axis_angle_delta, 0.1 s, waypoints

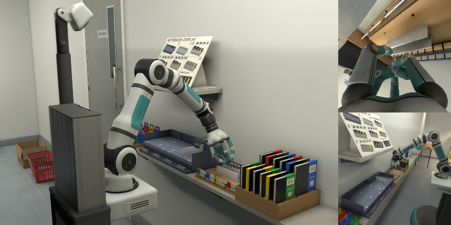R 614 22 107, 17 -45 -87, 98 4 17, 20, tips 0 -21 145, -14 4 118, 10 13 147, -10 14 147, 20 7 91. Base. Camera -464 -1158 637, 53 82 -19, 84 -55 -2

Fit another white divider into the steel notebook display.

position: 0.1 -0.7 -0.2; rotation: -0.20 -0.10 -0.97 2.5; gripper: 2.0; thumb: 0.0 0.0 0.0; index: -0.3 0.2 -0.5; middle: 0.0 0.0 0.0; ring: 0.0 0.0 0.0; little: 0.0 0.0 0.2
base: 0.0 0.0 0.0
